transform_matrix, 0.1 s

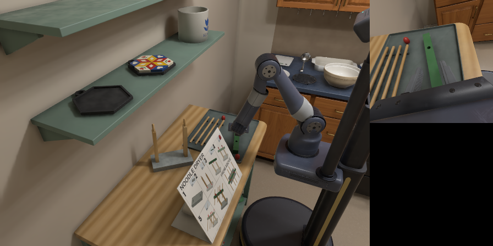R 414 -53 944, 18 -76 -62, -97 -24 1, 42. Base. Camera 142 1182 1865, 37 -73 -58, -90 -44 -2
matrix: 0.153 -0.971 0.182 0.414 -0.600 -0.237 -0.764 -0.053 0.785 0.008 -0.619 0.944; gripper: 0.042
base: 0.000 0.000 0.000

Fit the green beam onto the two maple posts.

matrix: 0.152 -0.972 0.180 0.414 -0.601 -0.236 -0.764 -0.054 0.785 0.008 -0.620 0.938
